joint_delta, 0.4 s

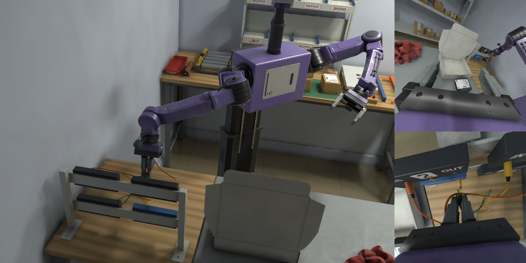R joints 110 23 -81 93 -112 81 -98, 269 -741 245, 24 -21 -95, -67 -74 0, 12. L joints 139 61 38 129 30 -18 97, 461 53 397, 31 -92 -25, -87 -38 32, 94. Torso joints 831. Base. Camera 1415 -1247 1222, -72 45 -53, 51 86 4

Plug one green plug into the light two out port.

R484512503457499501536488 L499499501499500500500500
